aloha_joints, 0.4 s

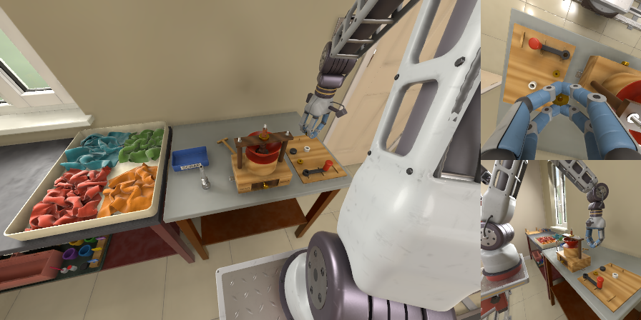R joints 23 21 112 0 47 -134, 746 -192 193, -1 1 -100, -35 94 1, 0, tips 20 -2 145, 18 3 146, -18 2 145, -18 -4 146. Torso joints 372. Camera 304 173 583, 67 -14 -73, -21 -98 0
[0.403, 0.371, 1.956, 0.002, 0.826, -2.334, 0.00, 0.020, -0.002, 0.145, 0.018, 0.003, 0.146, -0.018, 0.002, 0.145, -0.018, -0.004, 0.146, 0.372]

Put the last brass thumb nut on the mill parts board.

[0.514, 0.546, 1.920, 0.002, 0.674, -2.238, 0.00, 0.019, 0.008, 0.139, 0.018, -0.015, 0.136, -0.018, -0.013, 0.137, -0.018, 0.013, 0.136, 0.372]
